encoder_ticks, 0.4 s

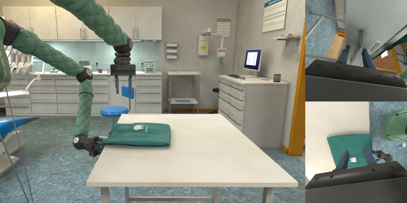R joints 104 25 -117 100 97 -72 -24, 768 -35 1063, 1 -8 -100, -100 -8 0, 44. L joints 53 41 -123 96 -76 -67 51, 639 146 700, 86 -50 0, 0 0 100, 38. Torso joints 805. Base. Camera 900 -1069 1228, 0 98 -20, 100 0 0
3230,2337,722,3190,3149,1228,1779,44,2655,2515,649,3135,1186,1289,2632,38,805,0,0,2048

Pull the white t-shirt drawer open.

3230,2337,723,3191,3149,1228,1779,44,2655,2512,653,3130,1189,1294,2635,35,805,0,0,2048
